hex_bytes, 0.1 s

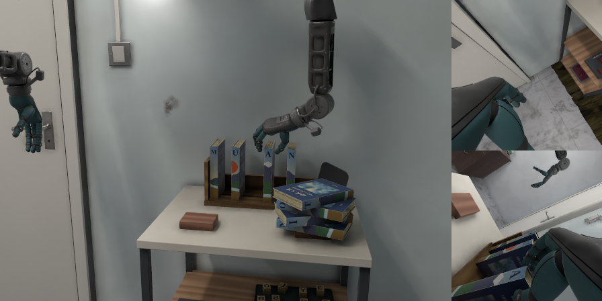R 138 310 1350, -18 85 49, -98 -21 2, 40, tips 15 20 124, 21 74 125, 4 74 125, -13 75 122. L -583 261 1242, -1 83 -56, -9 -56 -83, 96, tips 15 12 123, 21 -106 124, 4 -106 125, -13 -107 122. Base. Camera 507, 0 23 97, 100 0 0

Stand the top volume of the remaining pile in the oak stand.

8278167AC800800800960800800800800800800800800800800800800800800800800800800000800800800800800800800800800800800800800800800
